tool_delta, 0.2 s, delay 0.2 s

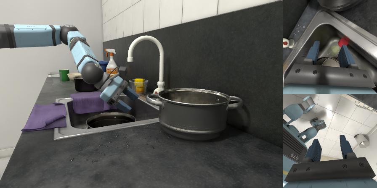R -431 -116 331, 0 100 0, 82 0 -57, 50. L -40 182 655, 78 63 2, -42 54 -73, 52. Camera 395, 0 22 98, 100 0 0

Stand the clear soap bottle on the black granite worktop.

R500500499 L485523506482493526500
